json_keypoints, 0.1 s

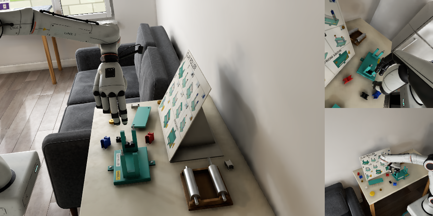R 527 117 136, 0 1 -100, -6 -100 -1, 32, tips 21 40 177, 34 93 178, 9 93 178, -14 57 93, -30 56 84. Base. Camera 596 -1030 730, 6 89 -45, 99 -11 -8
{"arm": {"points": [526.2, 115.2, 256.2, 528.1, 142.6, 136.5, 524.9, 90.9, 135.9], "thumb": [21.1, 40.0, 176.9], "index": [33.7, 93.0, 178.3], "middle": [8.6, 93.1, 178.1], "ring": [-13.8, 57.2, 93.4], "little": [-30.2, 55.7, 84.4]}, "base": [0.0, 0.0, 0.000]}

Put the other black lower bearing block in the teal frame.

{"arm": {"points": [522.9, 155.7, 221.3, 524.7, 180.7, 101.2, 520.2, 129.2, 101.5], "thumb": [21.2, 40.0, 177.0], "middle": [8.6, 93.0, 178.2], "ring": [-13.9, 57.3, 93.4], "little": [-30.2, 56.1, 84.2]}, "base": [-0.1, -0.1, 0.000]}
